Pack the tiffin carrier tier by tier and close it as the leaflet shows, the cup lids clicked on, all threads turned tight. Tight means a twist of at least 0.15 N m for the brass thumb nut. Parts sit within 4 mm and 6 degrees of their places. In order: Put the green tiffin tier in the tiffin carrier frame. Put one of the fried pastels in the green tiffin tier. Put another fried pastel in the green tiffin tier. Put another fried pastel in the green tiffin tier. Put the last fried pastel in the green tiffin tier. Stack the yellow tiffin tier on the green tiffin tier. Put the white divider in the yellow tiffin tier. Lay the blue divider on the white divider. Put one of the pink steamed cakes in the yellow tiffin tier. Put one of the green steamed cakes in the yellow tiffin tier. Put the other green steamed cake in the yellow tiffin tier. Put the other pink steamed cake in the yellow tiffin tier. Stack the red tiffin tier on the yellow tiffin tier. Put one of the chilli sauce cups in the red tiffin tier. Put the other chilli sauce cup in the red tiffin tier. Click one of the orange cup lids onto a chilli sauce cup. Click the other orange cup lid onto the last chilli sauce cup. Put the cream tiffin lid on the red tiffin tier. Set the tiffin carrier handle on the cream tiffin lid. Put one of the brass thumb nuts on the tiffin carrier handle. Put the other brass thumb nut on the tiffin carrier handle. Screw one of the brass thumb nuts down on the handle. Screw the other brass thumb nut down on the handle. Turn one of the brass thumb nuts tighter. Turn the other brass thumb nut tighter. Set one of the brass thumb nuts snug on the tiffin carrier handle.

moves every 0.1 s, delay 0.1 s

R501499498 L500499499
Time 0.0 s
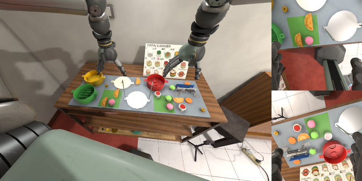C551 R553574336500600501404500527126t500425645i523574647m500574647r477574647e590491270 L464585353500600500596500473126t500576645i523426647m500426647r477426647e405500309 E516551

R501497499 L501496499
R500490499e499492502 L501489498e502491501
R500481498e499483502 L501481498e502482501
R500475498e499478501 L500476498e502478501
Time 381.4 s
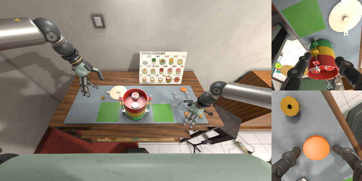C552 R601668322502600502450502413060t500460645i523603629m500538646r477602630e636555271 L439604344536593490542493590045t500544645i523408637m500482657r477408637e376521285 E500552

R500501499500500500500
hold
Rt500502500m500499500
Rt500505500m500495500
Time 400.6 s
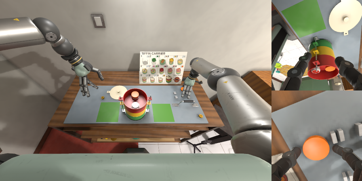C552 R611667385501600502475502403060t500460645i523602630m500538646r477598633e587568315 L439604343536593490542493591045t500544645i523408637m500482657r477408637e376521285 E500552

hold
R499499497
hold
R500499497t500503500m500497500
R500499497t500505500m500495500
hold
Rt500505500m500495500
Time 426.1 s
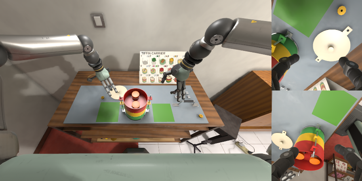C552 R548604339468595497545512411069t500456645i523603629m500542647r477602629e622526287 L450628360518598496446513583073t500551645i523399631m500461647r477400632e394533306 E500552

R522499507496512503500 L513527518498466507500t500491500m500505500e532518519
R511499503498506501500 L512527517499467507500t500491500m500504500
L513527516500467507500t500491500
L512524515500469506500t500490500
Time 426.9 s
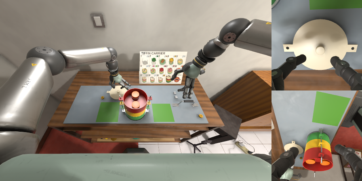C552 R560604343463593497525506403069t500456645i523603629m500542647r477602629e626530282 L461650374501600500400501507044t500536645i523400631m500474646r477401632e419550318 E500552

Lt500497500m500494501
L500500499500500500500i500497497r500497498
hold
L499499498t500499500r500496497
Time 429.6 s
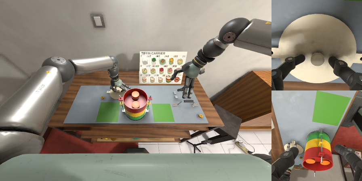C552 R559604343463593497525506403069t500456645i523603629m500542647r477602629e626529282 L458664376501600501400501502043t500531645i523400631m500470647r477399630e423559318 E500552

Lt500495500m500505500
Lt500495500m500505500
Lt500495500m500505500
Lt500495500m500505500
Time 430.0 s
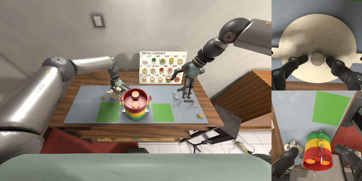C552 R559604343463593497525506403069t500456645i523603629m500542647r477602629e626529282 L458664376501600501400501502031t500526645i523400632m500477647r477399631e423559318 E500552

Lt500495500m500505500
Lt500495500m500505500
Lt500499500m500501500
Lt500497499i500498498m500506498r500499499
Lt500494498i500501500m500511496r500502501
Lt500492497i500504503m500514495r500505504
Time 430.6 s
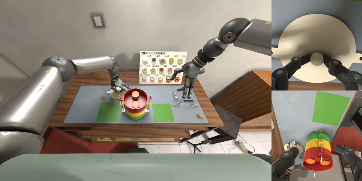C552 R559604343463593497525506403069t500456645i523603629m500542647r477602629e626529282 L458664376501600501400501502023t500521645i523400632m500481647r477399631e423559318 E500552

Li500506504r500507505
Lt500491497i500505503m500513495r500505504
Li500502502r500503502
Lr500501501
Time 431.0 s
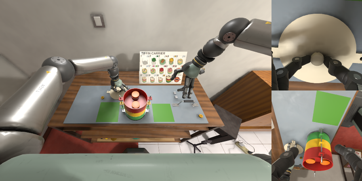C552 R559604343463593497525506403069t500456645i523603629m500542647r477602629e626529282 L458664376501600501400501502020t500521645i523411640m500483646r477409639e423559318 E500552

Li500499499
Lr500502501
L499496499i500502501r500501501
L499490499i500504502r500501501
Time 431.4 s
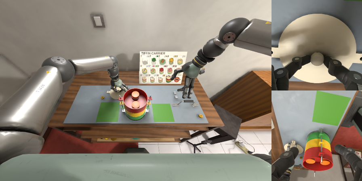C552 R559604343463593497525506403069t500456645i523603629m500542647r477602629e626529282 L458664376501600501400501502020t500521645i523411640m500483646r477411640e423559318 E500552

L500480498i500504502r500502501
L502469496i500504502r500501500e497480501
L505458492i500505502e494473500
L509449487e492469498
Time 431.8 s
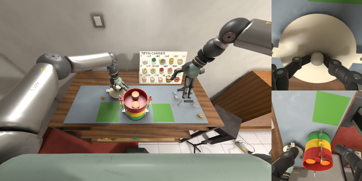C552 R559604343463593497525506403069t500456645i523603629m500542647r477602629e626529282 L459657376501600501400501502020t500521645i523415642m500483646r477415643e420554318 E500552

L511444484499499500500i500505502r500495497e495468497
L512441484e499459495
L512441484e504453493
L513439484e507447489
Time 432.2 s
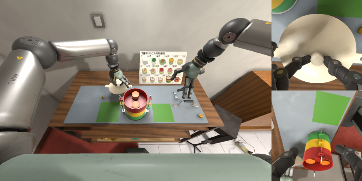C552 R559604343463593497525506403069t500456645i523603629m500542647r477602629e626529282 L464634370501600501400501501020t500521645i523421644m500483646r477414642e417538316 E500552

L515444480e509453488
L520449475500499500500e509459487
L527462467e510470490
L534480459499499500500e512480493
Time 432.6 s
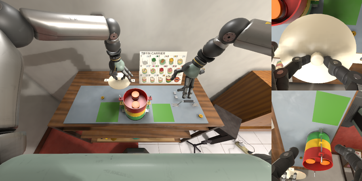C552 R559604343463593497525506403069t500456645i523603629m500542647r477602629e626529282 L471610362500600501400500501020t500521645i523421644m500483646r477412641e418517311 E500552

L538493454499499500500e516485496
L540498452e519490499
L537500455500499500500e519497502
L532501461e519501503
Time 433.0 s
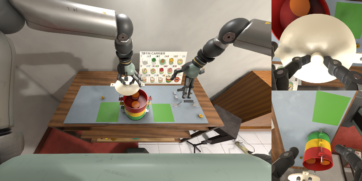C552 R559604344463593497525506403069t500456645i523603629m500542647r477602629e626529283 L488605343500600501400500500020t500521645i523421645m500483646r477412641e424510308 E500552

L523504471e515503504
L511509485e509506504
R498499499 L503509495
L499504498
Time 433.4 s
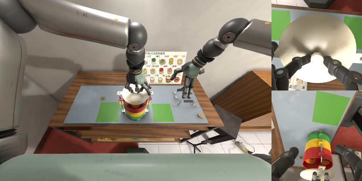C552 R559604344463593497525506403069t500456645i523603629m500542647r477602629e626529283 L498607331500600501400500499020t500521645i523421645m500483646r477412641e430510310 E500552

hold
hold
hold
L499500499
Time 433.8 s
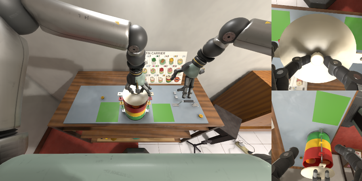C552 R559603344463593497525506403069t500456645i523603629m500542647r477602629e626529283 L498608331500600501400500499020t500521645i523421645m500483646r477412641e431511310 E500552

L498502499
L497504499500499499500
L497504499
L497503499
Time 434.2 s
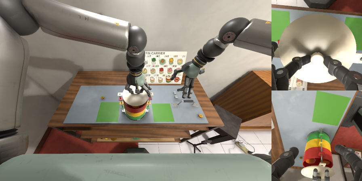C552 R559603344463593497525506403069t500456645i523603629m500542647r477602629e626529283 L498609331500600500400500498020t500521645i523421645m500483646r477412641e430512311 E500552

hold
L499501498
L500502499
L499504499
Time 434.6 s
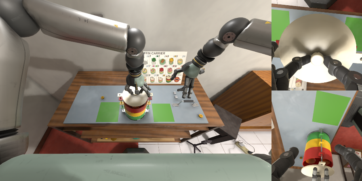C552 R559603344463593497525506403069t500456645i523603629m500542647r477602629e626529283 L497610331501600501400501498020t500521645i523421645m500483646r477412641e429513311 E500552

L499504499
L499504498
L499503499
L499502499
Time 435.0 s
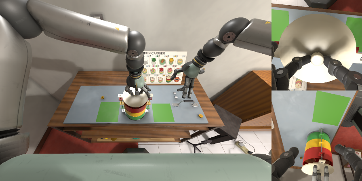C552 R559603344463593497525506403069t500456645i523603629m500542647r477602629e626529283 L498612331501600500400501498020t500521645i523421645m500483646r477412641e430514312 E500552

L499501499
hold
hold
hold
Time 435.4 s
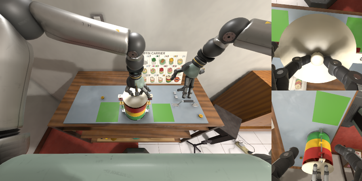C552 R559603344463593497525506403069t500456645i523603629m500542647r477602629e626529283 L498613331501600500400501498020t500521645i523421645m500483646r477412641e430514312 E500552

L499501498
L499505498
L499507499500501500500
L499507499
L499506499
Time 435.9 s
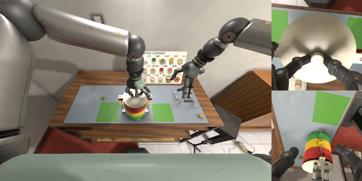C552 R559603344463593497525506403069t500456645i523603629m500542647r477602629e626529283 L498616331501600500400501499020t500521645i523421645m500483646r477412641e430516313 E500552

L499505499
hold
hold
hold
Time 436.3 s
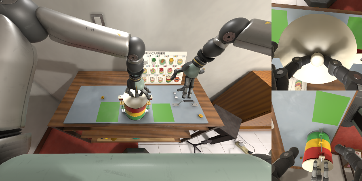C552 R559603344463593497525506403069t500456645i523603629m500542647r477602629e626529283 L498617331501600501400501499020t500521644i523421645m500483646r477412641e430517313 E500552

L498505499
hold
L498506498
hold
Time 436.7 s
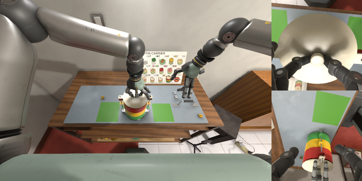C552 R559604344463593497525506403069t500456645i523603629m500542647r477602629e626529283 L498617331501600501400501499020t500521644i523421645m500483646r477412641e430517313 E500552

L499499499
L499499498
hold
hold
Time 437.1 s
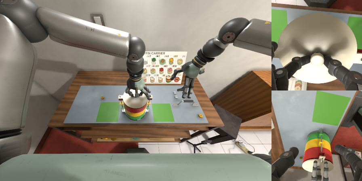C552 R559604344463593497525506403069t500456645i523603629m500542647r477602629e626529283 L498617331500600500400500499020t500521644i523421645m500483646r477412641e430517313 E500552

hold
hold
hold
L499501498
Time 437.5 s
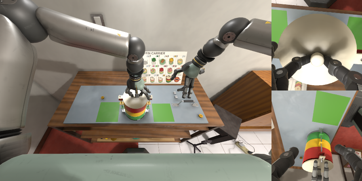C552 R559603344463593497525506403069t500456645i523603629m500542647r477602629e626529283 L498617331501600501400501499020t500521644i523421645m500483646r477412641e430517313 E500552

L498503499
L498503499
L499499498
hold
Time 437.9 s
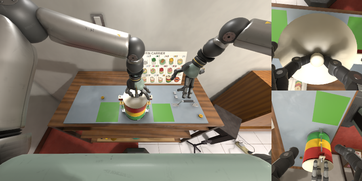C552 R559603344463593497525506403069t500456645i523603629m500542647r477602629e626529283 L498617331501600501400501499020t500520644i523421645m500482646r477412641e430517313 E500552

hold
hold
hold
hold
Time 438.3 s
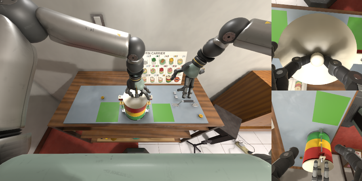C552 R559603344463593497525506403069t500456645i523603629m500542647r477602629e626529283 L498617331501600500400501499020t500521644i523421645m500483646r477412641e430517313 E500552

hold
L499501499
L498502499
L498503499
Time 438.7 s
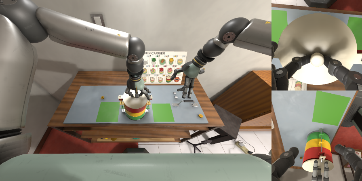C552 R559603344463593497525506403069t500456645i523603629m500542647r477602629e626529283 L498617331501600501400501499020t500521644i523421645m500483646r477412641e430517313 E500552

L498504500
L499499499
hold
hold
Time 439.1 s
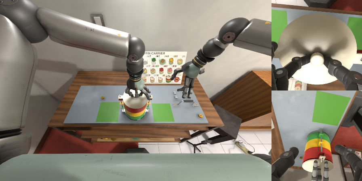C552 R559603344463593497525506403069t500456645i523603629m500542647r477602629e626529283 L498617331501600500400501499020t500521644i523421645m500482646r477412641e430517313 E500552

hold
hold
hold
hold
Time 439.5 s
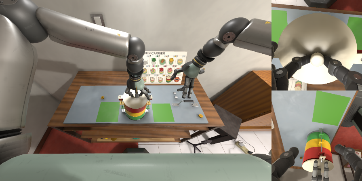C552 R559603344463593497525506403069t500456645i523603629m500542647r477602629e626529283 L498617331501600500400501499020t500521644i523421645m500482646r477412641e430517313 E500552

L499499498
L499498499
L499499499500499500500t500491497i500501501m500512496
L499499500
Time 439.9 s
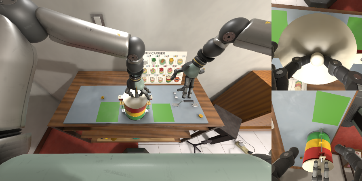C552 R559603344463593497525506403069t500456645i523603629m500542647r477602629e626529283 L498617331501600500400501499020t500521644i523421645m500482646r477412641e430517313 E500552

L499500499500499500500
L499501499
L499502499
L499501499
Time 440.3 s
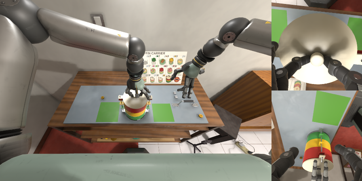C552 R559603344463593497525506403069t500456645i523603629m500542647r477602629e626529283 L498617331500600500400500497021t500520644i523422645m500482646r477412641e430517313 E500552

L499501499
L499502498
L499503498
L499499499
hold
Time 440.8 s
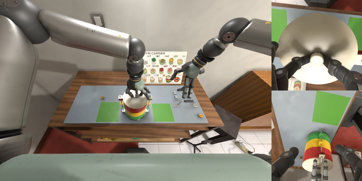C552 R559603344463593497525506403069t500456645i523603629m500542647r477602629e626529283 L498618331500600500400500497020t500520644i523422645m500482646r477412641e431518314 E500552

hold
hold
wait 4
L499499498
L499499499
